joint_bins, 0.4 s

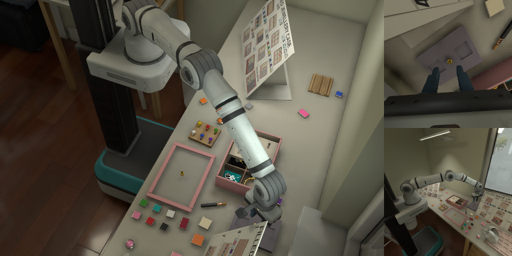R joints 35 74 44 0 62 84, 658 -426 96, -2 1 -100, -87 50 2, 34. Torso joints 581. Base. Camera 677 -993 1279, -24 55 -80, 92 39 0

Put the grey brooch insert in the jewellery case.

128 129 128 128 127 128 78 128 128 128 128
